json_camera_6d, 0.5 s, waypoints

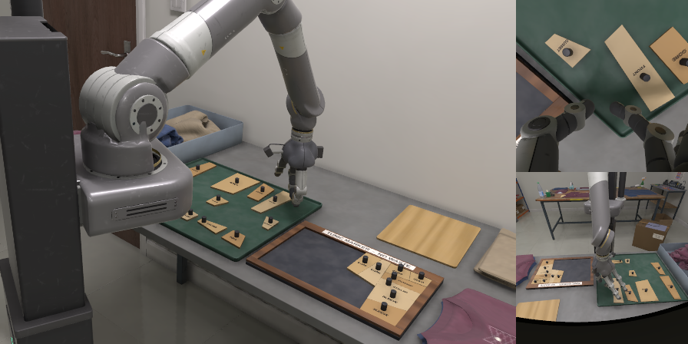R 106 67 1483, -7 91 42, -13 -42 90, 22, tips 0 -23 176, 30 125 157, 0 22 178, -30 125 157. Base. Camera 713, 8 -91 -40
{"arm": {"position": [0.106, 0.067, 1.483], "rotation": [-0.989, -0.011, -0.151, -0.132, -0.424, 0.896], "gripper": 0.022, "thumb": [0.000, -0.023, 0.176], "index": [0.030, 0.125, 0.157], "middle": [0.000, 0.022, 0.178], "ring": [-0.030, 0.125, 0.157]}, "base": [0.000, 0.000, 0.000]}

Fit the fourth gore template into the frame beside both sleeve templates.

{"arm": {"position": [0.030, 0.021, 1.585], "rotation": [-0.988, -0.016, -0.154, -0.132, -0.429, 0.894], "gripper": 0.022, "thumb": [0.000, -0.024, 0.176], "index": [0.030, 0.125, 0.157], "middle": [0.000, 0.021, 0.178], "ring": [-0.030, 0.125, 0.157]}, "base": [0.000, 0.000, 0.000]}
